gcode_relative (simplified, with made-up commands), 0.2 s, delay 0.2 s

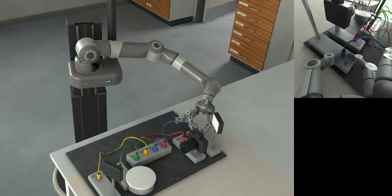R 474 536 62, 70 -52 -49, -57 -82 7, 28, tips 0 -27 176, 30 121 160, 0 25 178, -30 125 157. Base. Camera 1839 -154 1285, -79 23 -57, 25 97 4

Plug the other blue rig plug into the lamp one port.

G91 G1 X-16.3 Y10.9 Z10.0 A0.0 B0.0 C0.0 S26.3
M100 (index) 0.0 -1.1 0.5
